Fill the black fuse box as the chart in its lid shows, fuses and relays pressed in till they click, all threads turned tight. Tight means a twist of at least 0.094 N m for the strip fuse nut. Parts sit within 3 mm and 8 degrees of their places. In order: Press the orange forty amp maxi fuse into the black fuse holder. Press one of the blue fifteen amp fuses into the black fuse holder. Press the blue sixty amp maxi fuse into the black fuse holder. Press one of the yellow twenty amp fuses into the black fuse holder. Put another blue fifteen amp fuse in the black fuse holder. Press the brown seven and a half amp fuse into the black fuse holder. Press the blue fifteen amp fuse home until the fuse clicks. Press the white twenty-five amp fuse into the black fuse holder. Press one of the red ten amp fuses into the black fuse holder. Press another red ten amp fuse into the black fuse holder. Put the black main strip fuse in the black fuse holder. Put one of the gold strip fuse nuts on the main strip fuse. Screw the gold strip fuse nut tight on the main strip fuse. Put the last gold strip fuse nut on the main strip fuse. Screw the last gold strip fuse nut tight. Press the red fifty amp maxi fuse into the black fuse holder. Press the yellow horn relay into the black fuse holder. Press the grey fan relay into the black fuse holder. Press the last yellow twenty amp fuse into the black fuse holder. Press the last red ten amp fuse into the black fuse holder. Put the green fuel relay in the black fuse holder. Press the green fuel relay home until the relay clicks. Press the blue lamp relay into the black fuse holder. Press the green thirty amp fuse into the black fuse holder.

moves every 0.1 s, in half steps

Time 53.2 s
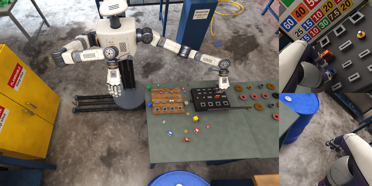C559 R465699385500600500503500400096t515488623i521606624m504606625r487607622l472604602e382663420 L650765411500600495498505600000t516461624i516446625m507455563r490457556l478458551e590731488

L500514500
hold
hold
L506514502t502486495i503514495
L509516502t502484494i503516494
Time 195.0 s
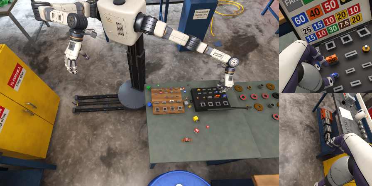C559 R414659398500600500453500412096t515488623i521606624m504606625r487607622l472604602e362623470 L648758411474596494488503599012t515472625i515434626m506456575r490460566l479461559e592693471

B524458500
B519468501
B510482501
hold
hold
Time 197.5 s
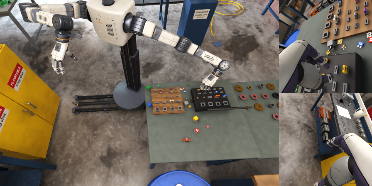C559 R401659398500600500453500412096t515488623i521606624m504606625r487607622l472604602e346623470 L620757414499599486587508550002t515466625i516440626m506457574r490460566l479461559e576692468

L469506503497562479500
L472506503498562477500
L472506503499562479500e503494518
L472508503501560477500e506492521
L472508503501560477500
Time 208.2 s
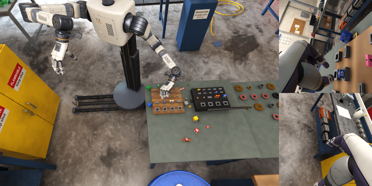C559 R401659398500600500453500412096t515488623i521606624m504606625r487607622l472604602e346623470 L545765399502579438582534546007t515469625i516438625m506456574r490460566l479461559e531726510

L502494491531458531500
L504494493531454528500e514488512
L504492493529452527500e541468519
L504492493529452524500e550462515
L504494493532450521500e540472505
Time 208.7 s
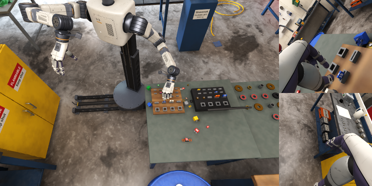C559 R401659398500600500453500412096t515488623i521606624m504606625r487607622l472604602e346623470 L546764398502593464545532584007t515469625i516438625m506456574r490460566l479461559e538721513

L502494491532448518500e513496490
L501494490531450516500e501510483
L501496490531448513500e505510475
L502496491528450507500e514508470
L505506494520462504500e503512474
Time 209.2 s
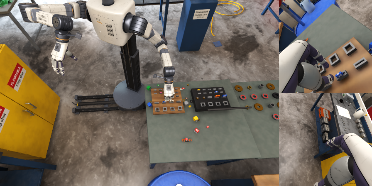C559 R401659398500600500453500412096t515488623i521606624m504606625r487607622l472604602e346623470 L546763396501600490500510600007t515469625i516438625m506456574r490460566l479461559e542721508

L504516495513476503500e489518478
L501514498507488501500
hold
L499500502500500500500
hold
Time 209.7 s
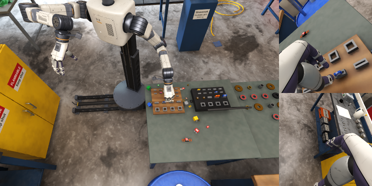C559 R401659398500600500453500412096t515488623i521606624m504606625r487607622l472604602e346623470 L546765396500600495492505600007t515469625i516438625m506456574r490460566l479461559e540724505

L500502500
L494518501500502500500e511492499
L487534500502504501500e520488501
L490538499e511492499
L496532499
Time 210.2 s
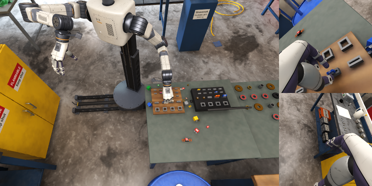C559 R401659398500600500453500412096t515488623i521606624m504606625r487607622l472604602e346623470 L545772396500600495494505600007t515469625i516438625m506456574r490460566l479461559e543722505

L498518499
L500506500
hold
Lt500493500i500505500
hold
Lt500493500i500505500
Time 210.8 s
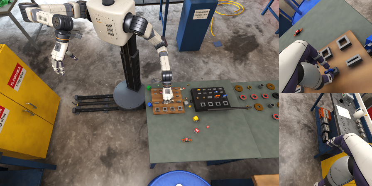C559 R401659398500600500453500412096t515488623i521606624m504606625r487607622l472604602e346623470 L545773396499600495494505600001t515465625i516441626m506456574r490460566l479461559e542722505

Lt500494499i501506500
Lt500494500i501505500
Lt500497499i500503499
Lt501493497i501506497m500500499r500500499
Lt501488495i502511495m500500497r500500497l500500498
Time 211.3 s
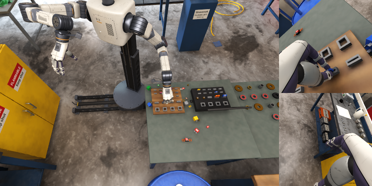C559 R401659398500600500453500412096t515488623i521606624m504606625r487607622l472604602e346623470 L545773396500600495494505600000t515461625i516444626m506456574r490460566l479461559e542722505

L500500500t501486495i502513495l501500497
L500492500m500500497r500500497
L500484500m500500497r500500497l501499497
L500474500m500500497r500500497
L500472500t502487495m500500497r500500497l500500498
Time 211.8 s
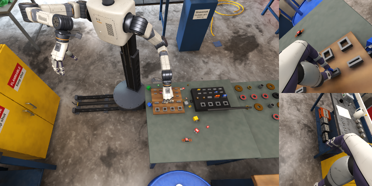C559 R401659398500600500453500412096t515488623i521606624m504606625r487607622l472604602e346623470 L545770396500600495494505600000t515460624i516444625m506456569r490460561l479460555e543722505

L500480500m500500497r500500497l500500498
hold
Lt502488496m500500497r500499498l500499498
hold
L500498500m500500497r500499498
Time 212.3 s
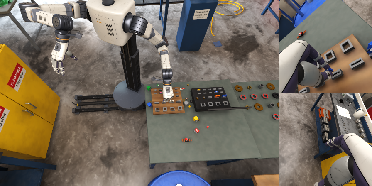C559 R401659398500600500453500412096t515488623i521606624m504606625r487607622l472604602e346623470 L545768396500600495494505600000t515460624i516445625m506456565r491459558l479459552e544721505

L500486500
L500470500m500499498r499499499l500499499
L500452500
L500440500
L500444500r500498499
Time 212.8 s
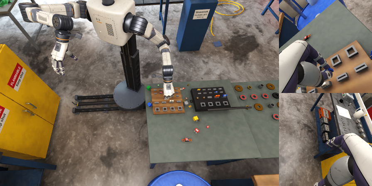C559 R401659398500600500453500412096t515488623i521606624m504606625r487607622l472604602e346623470 L545756396500600495494505600000t515460624i516445625m506454563r490458556l478458551e547719505

L500460500
L500480500501500498500
hold
hold
hold
B499503500
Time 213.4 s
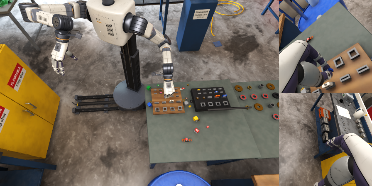C559 R401659398500600500453500412096t515488623i521606624m504606625r487607622l472604602e346623470 L545753396500600496494504600000t515460624i516445625m506454563r490457556l478458551e549718504

B494511500
B487522500
B481533499
B476543499
B472550499
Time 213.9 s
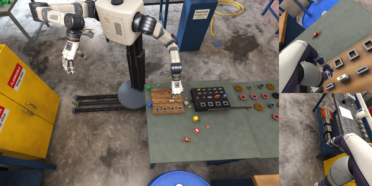C559 R419659399500600500453500412096t515488623i521606624m504606625r487607622l472604602e361623470 L562753397500600496494505600000t515460624i516445625m506454563r490457556l478458551e564718504

B469554499
B468555499
B469553500
B472549500
B476543499
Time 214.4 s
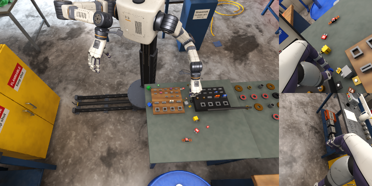C559 R452658400500600500452500412096t515488623i521606624m504606625r487607622l472604602e394623471 L595753397500600495494505600000t515460624i516445625m506454563r490457556l478458551e597718505

B480534499
B486524500
B493512500
hold
hold
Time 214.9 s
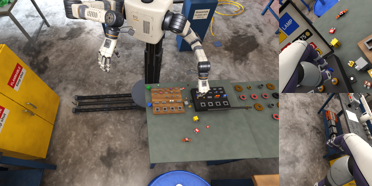C559 R462659400500600500452500412096t515488623i521606624m504606625r487607622l472604602e407623472 L605753398500600496494504600000t515460624i516445625m506454563r490457556l478458551e609718505

hold
hold
hold
hold
hold
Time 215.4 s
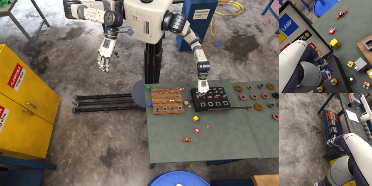C559 R462659400500600500452500412096t515488623i521606624m504606625r487607622l472604602e406623472 L605753397500600496494504600000t515460624i516445625m506454563r490457556l478458551e609718505

hold
hold
L502500501
L520500507
L540500515
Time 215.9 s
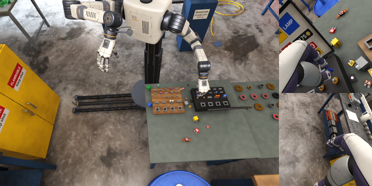C559 R461659400500600500452500412096t515488623i521606624m504606625r487607622l472604602e406623472 L607753398500600496494504600000t515460624i516445625m506454563r490457556l478458551e610717506

L566500524
L587500533497500500500
L600500539e518458538
L605500540e501480530
L607500540498500499500e487502515
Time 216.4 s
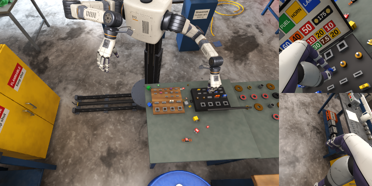C559 R461659400500600500452500412096t515488623i521606624m504606625r487607622l472604602e406623472 L632753408500600494494506600000t515460624i516445625m506454563r490457556l478458551e613709514

L605502540e489506507
L605502540497500500500e505492504
L601504538e507496495
L591520534498500499500e498514483
L569538526t503487495e494520479
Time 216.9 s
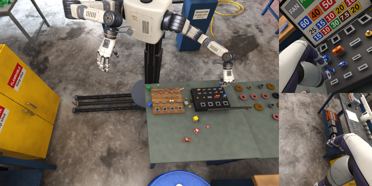C559 R461659400500600500452500412096t515488623i521606624m504606625r487607622l472604602e406623472 L656754418500600492495508600000t515460624i516445625m506454563r490457556l478458551e613710514

L537548512
L510544503
L500526500
L499508502
hold
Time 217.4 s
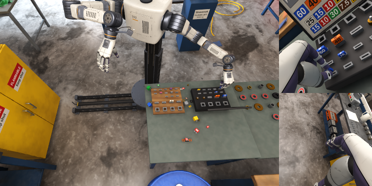C559 R461659400500600500452500412096t515488623i521606624m504606625r487607622l472604602e406623472 L660763420500600492495508600000t516460624i516445625m506454563r490457556l478458551e611713511

hold
L500508500497504500500
L503514500494508501500
L502516501
L502514501
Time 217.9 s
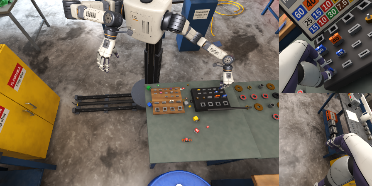C559 R461659400500600500452500412096t515488623i521606624m504606625r487607622l472604602e406623472 L661765420500599490498510599000t516460624i516445625m506454563r490457556l478458551e611714510

L500512503
hold
hold
hold
L504510501502500501500t502485495i503516494
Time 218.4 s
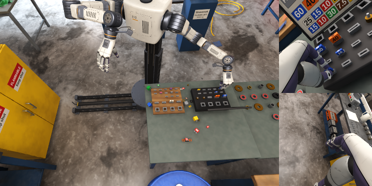C559 R461659400500600500452500412096t515488623i521606624m504606625r487607622l472604602e406623472 L661766420500599489498511599000t516459624i516444625m506454563r490457556l478458551e611714510

L509512502t502484494i503517493
hold
L503510503
L497510503
L493510502
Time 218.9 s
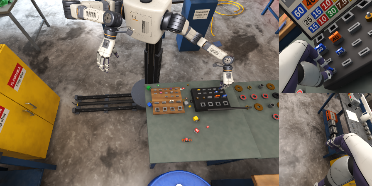C559 R461659400500600500452500412096t515488623i521606624m504606625r487607622l472604602e406623472 L661766420500599489498511599000t515459624i516444625m506454563r490457556l478458551e611714510

L493510502
hold
hold
hold
L487510503
L482510500
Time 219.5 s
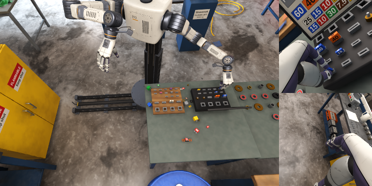C559 R461659400500600500452500412096t515488623i521606624m504606625r487607622l472604602e406623472 L660766420500599489498511599000t515459624i516444625m506454563r490457556l478458551e610714510

L484510500
hold
L492508501
hold
L493506502
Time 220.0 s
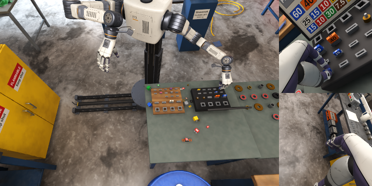C559 R461659400500600500452500412096t515488623i521606624m504606625r487607622l472604602e406623472 L659767420500599490498510599000t514459624i516444625m506454563r490457556l478458551e609715511

L500502500t505486495i503516493
L507498498t504490497i502512496
L507498498500502500500t501496499i501504499
Lt499501500i500499500
L503498500t498502500i499497500
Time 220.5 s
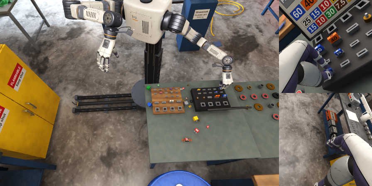C559 R461659400500600500452500412096t515488623i521606624m504606625r487607622l472604602e406623472 L660766420500599490499510599000t515460624i516443626m506455563r490457556l478458551e610714510

Lt498504499i499495499
Lt499508499i499493499m500502504r500502504l500502504
Lt501507500i500496500m500503505l500501503
Lm500501505r500502507l501502506
L500498500500498500500m500500503r500500504
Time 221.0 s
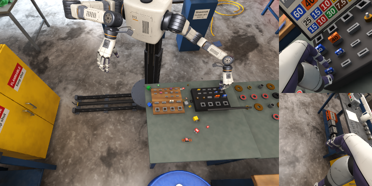C559 R461659400500600500452500412096t515488623i521606624m504606625r487607622l472604602e406623472 L661766420500599490499510599006t514468624i516437625m506457567r490459560l478460555e611714510

L500484500500496500500m500500502r500500504l500500503
L500472500500490500500m500500502r500500502l500500502
L500476500503470503500m500500502r500500502l500500502
L498488499503450505500t500495500i500505500m500499505r500501502
L498494499503440505500
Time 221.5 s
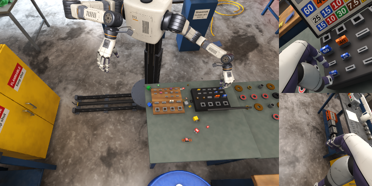C559 R461659400500600500452500412096t515488623i521606624m504606625r487607622l472604602e406623472 L661761420500600491478508597006t515468624i516438626m506457571r490459565l478461559e608714513

L498494499503436505500i500505500e456540490
L498494499505434504500t501500500i500501500m500500501
L500496497505432504500t501496499i501505499r500500499
L501496498505432504500t500498500i500502500r500500501
L501496498505432504500t500496499i501505499r500500499
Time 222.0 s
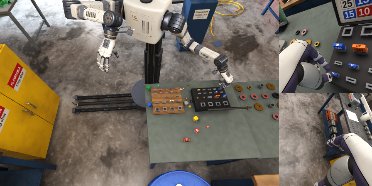C559 R461659400500600500452500412096t515488623i521606624m504606625r487607622l472604602e406623472 L660760420500600495426504567000t516463624i516445625m506456574r490460566l478461559e596726506

L501496498506434502500t500492498i501509497m500500497r500500498l501500498
L501496498506434502500t500499500i500502500m499500500r499500500l501500500
L500494497506434502500t501495498i501505498m500500499r500500499l500500499
L500496497506438502500t500502501i500496501m500500502r500500502l500500501
L498504499506450499500r500500501
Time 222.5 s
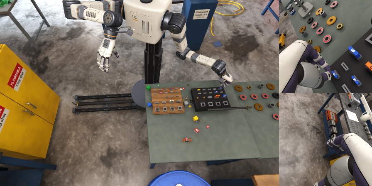C559 R461659400500600500452500412096t515488623i521606624m504606625r487607622l472604602e406623472 L661758419500600498401500513000t516460623i517448625m506456573r490460565l479461559e589735488

L500510500504466498500
L500506500503484500500i499499500
L500502500
hold
hold
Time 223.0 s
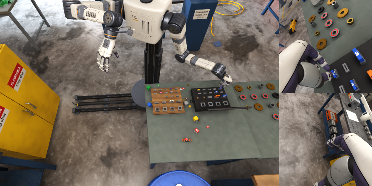C559 R461659400500600500452500412096t515488623i521606624m504606625r487607622l472604602e406623472 L660760419500600500400500497000t515462624i516444625m506456574r490460566l479461559e587736482

L501500498500510500500t500506500i499493500
L501498498500524500500t500507500
L502496501500540500500
L502494501500552500500
L502492501500558500500
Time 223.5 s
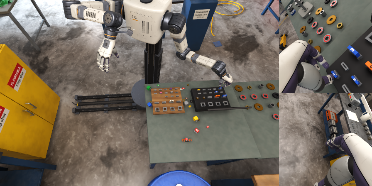C559 R461659400500600500452500412096t515488623i521606624m504606625r487607622l472604602e406623472 L661759419500600501403500524006t515469624i515438625m506456574r490460566l479461559e590734490

L502492501500560503500
L503492500500560503500
L503492500499562502500
L501492498499562502500
L502494501500562500500
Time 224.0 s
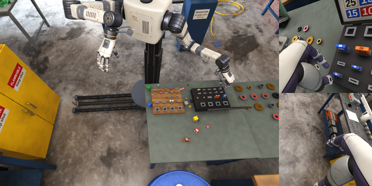C559 R461659400500600500452500412096t515488623i521606624m504606625r487607622l472604602e406623472 L661757419499600501431499572007t515469624i515438625m506456574r490460566l479461559e601725504

L502494501500562500500
L500494500499562502500
L501492498499560502500
L501496498499556502500
L501506498499542502500
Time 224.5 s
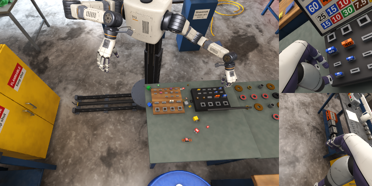C559 R461659400500600500452500412096t515488623i521606624m504606625r487607622l472604602e406623472 L662755419500600501480499598007t515469624i515438625m506456574r490460566l479461559e613713509

L500516500499526502500
L500512500500512500500
L500504500
hold
hold
hold
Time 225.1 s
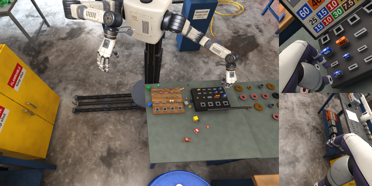C559 R461659400500600500452500412096t515488623i521606624m504606625r487607622l472604602e406623472 L662757419500600501492499600007t515469624i515438625m506456574r490460566l479461559e614712508

L496516502497504513500
L493532502494506523500
L494540501493504520500
L497536500495502512500
L497524500
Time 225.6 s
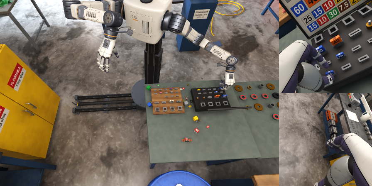C559 R461659400500600500452500412096t515488623i521606624m504606625r487607622l472604602e406623472 L660765419486599497495503600007t515469624i515438625m506456574r490460566l479461559e614714505

hold
hold
Lt500494500i501504500
hold
Li500504500
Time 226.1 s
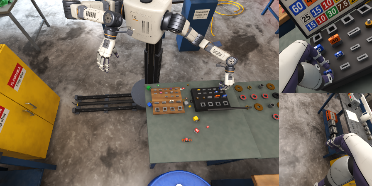C559 R461659400500600500452500412096t515488623i521606624m504606625r487607622l472604602e406623472 L660766419486599497495503600001t515465624i516441625m506456574r490460566l479461559e613715505

Lt500495500i500504500
Lt500496500i500504500
Lt499500500i501504500
Lt500499499
Lt501494498i501505498m500500499
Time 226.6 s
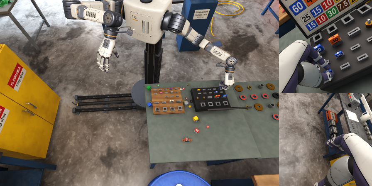C559 R461659400500600500452500412096t515488623i521606624m504606625r487607622l472604602e406623472 L660766419486599497495503600000t515463625i516445626m506456574r490460566l479461559e613715505

Lt501488496i501508496m500500497r500500497l500500498
Lt501485495i501511495l501500497
L500498500i502511496m500500497r500500497
L500490500t501487496m500500497r500500497l501499497
L500482500m500500497r500500497
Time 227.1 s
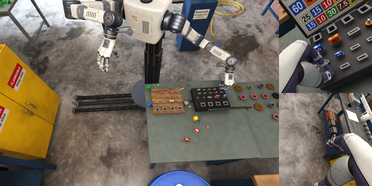C559 R461659400500600500452500412096t515488623i521606624m504606625r487607622l472604602e406623472 L660765419486599497495502600000t515460624i517445625m506456570r490460562l479460556e614714505

L500472497m500500497r500500497l500500498
L498466499i502512495m500500497r500499497l500500498
L499480502
L499494502t502489496i501513495m500500497r500499498l500499498
hold
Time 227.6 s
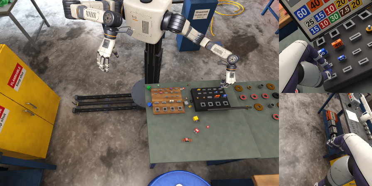C559 R461659400500600500452500412096t515488623i521606624m504606625r487607622l472604602e406623472 L660760419486599497495503600000t515460624i517445625m506456566r490459558l479460553e615713506

Lm500500497r500499498l500499498
hold
hold
Lt503488496i502512496m500499499r499498499
L499500502
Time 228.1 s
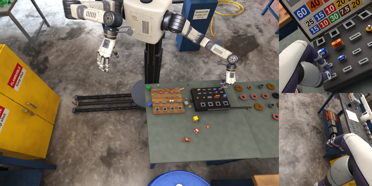C559 R461659400500600500452500412096t515488623i521606624m504606625r487607622l472604602e406623472 L660760419486599497495503600000t515460624i516445625m506456563r490458556l478459551e615713506

hold
hold
hold
L504500501498498509500
L507502501497494516500
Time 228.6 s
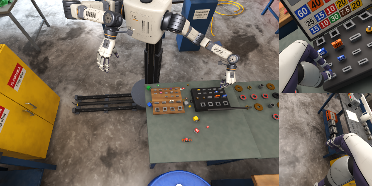C559 R461659400500600500452500412096t515488623i521606624m504606625r487607622l472604602e406623472 L660760419482598496494503600000t515460624i516445626m506455563r490457556l478459551e615713506

L508510499499494517500
L506518499498496514500
L503514500
hold
hold
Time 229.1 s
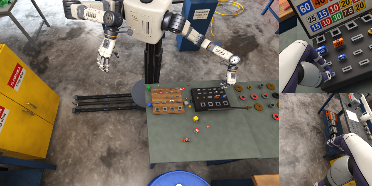C559 R461659400500600500452500412096t515488623i521606624m504606625r487607622l472604602e406623472 L661763419475597494491504600000t515460624i516445626m506455563r490457556l478459551e615714503

hold
L502508501499502502500
L504516501
L503518500
L500516500
